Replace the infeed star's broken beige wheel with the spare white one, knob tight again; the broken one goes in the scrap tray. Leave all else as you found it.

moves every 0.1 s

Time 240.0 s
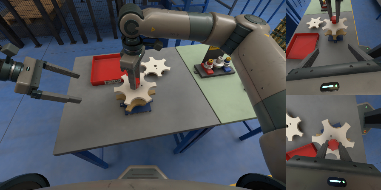C553 R492606343500600501472500404042e576549340 L436597330568569524534500406128e354608263 E500553

R501499499
hold
hold
R502489499 L510501500499499502500
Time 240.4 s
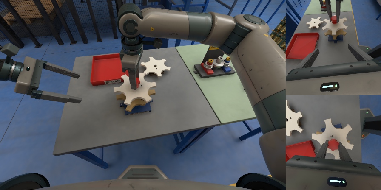C553 R491606343500600500480500402042e576549340 L436597331568569524534500406128e354608263 E500553

R504479499500501500500 L520503502498498505500
R516474499500506501500 L533506503496495511500
R531477499500512501500 L543508504493493516500e523485567
R548486499500521501500 L549508505491490520500e542486588
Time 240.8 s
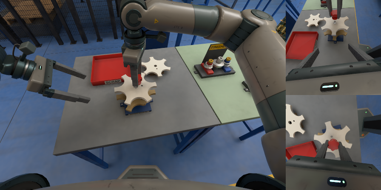C553 R495600343500600501475501403042e580545340 L444599332561576524537499407128e357605274 E500553

R559494499500527500500 L552507506489489523500
R563502499500532500500 L551506506488488525500e562469602
R562508498499535500500 L548506504488488525500e561456593
R560512498499537500500 L547506503487487525500e561447584
